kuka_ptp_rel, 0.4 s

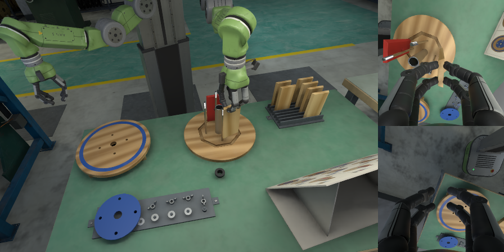R joints 75 -29 84 58 119 148 -52, 175 -558 211, 0 0 -100, -10 99 0, 24, tips 19 -20 147, 18 20 146, -18 20 147, -18 -20 146. L joints -22 19 58 26 133 130 -24, 574 0 211, -1 0 -100, 100 2 -1, 5, tips 18 10 145, 18 -11 145, -18 -11 145, -18 10 145. Torso joints 806. Base. Camera 1041 -330 660, -68 25 -68, 42 90 -9

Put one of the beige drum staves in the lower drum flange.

R: PTP_REL {A1 -0.03, A2 -0.05, A3 0.03, A4 0.04, A5 -0.02, A6 0.01, A7 0.01}
R: GRIP(24.0)
L: PTP_REL {A1 -5.91, A2 5.27, A3 -3.12, A4 -5.46, A5 3.39, A6 -5.36, A7 -23.86}
L: GRIP(0.0)
